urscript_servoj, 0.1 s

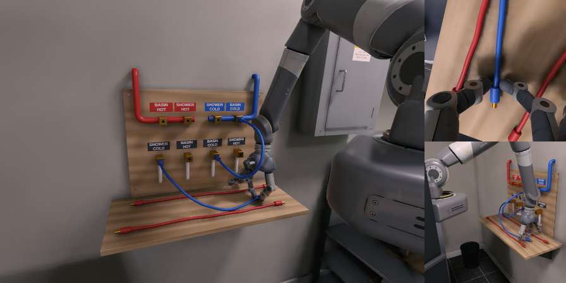R joints 45 55 13 107 -25 29 -19, 467 -254 26, -4 10 -99, 99 -16 -5, 13, tips 0 -19 175, 30 124 157, 0 17 178, -30 124 157. Torso joints 858. Camera 111 442 435, 63 -73 -25, -75 -66 3
servoj([0.7794, 0.9597, 0.2201, 1.8647, -0.4277, 0.5030, -0.3250])
rq_move(234)
set_thumb([0.000, -0.019, 0.175])
set_index([0.030, 0.124, 0.157])
set_middle([0.000, 0.017, 0.178])
set_ring([-0.030, 0.124, 0.157])
set_torso([0.858])

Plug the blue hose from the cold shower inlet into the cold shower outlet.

servoj([0.7755, 0.9701, 0.2167, 1.8611, -0.4268, 0.4938, -0.3201])
rq_move(245)
set_thumb([0.000, -0.015, 0.175])
set_index([0.030, 0.124, 0.158])
set_middle([0.000, 0.013, 0.178])
set_ring([-0.030, 0.125, 0.157])
